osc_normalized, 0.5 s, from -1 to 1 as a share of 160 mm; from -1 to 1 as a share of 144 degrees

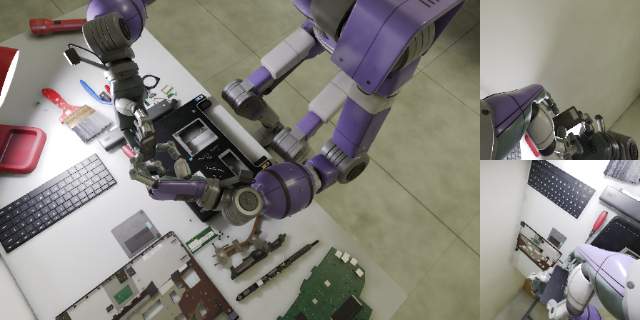R 546 6 204, 11 99 1, 24 -1 -97, 44, tips 16 8 119, 15 89 119, 7 44 64, -10 42 58. L 551 10 204, -5 -98 17, -97 0 -26, 16, tips 17 -25 107, 17 -68 108, 7 -45 63, -10 -43 56. Base. Camera 655 340 788, -35 -30 -89, -76 65 8

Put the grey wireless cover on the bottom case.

[0.000, 0.000, 0.000, 0.000, 0.000, 0.000, 0.40, 0.000, 0.000, 0.000, 0.000, 0.000, 0.000, 0.000, 0.000, 0.000, 0.000, 0.000, 0.000, 0.000, 0.000, 0.000, 0.000, 0.000, 0.000, 0.52, -0.006, 0.056, 0.005, -0.012, -0.056, 0.007, 0.000, 0.000, 0.000, 0.000, 0.000, 0.000, 0.000, 0.000, 0.000]
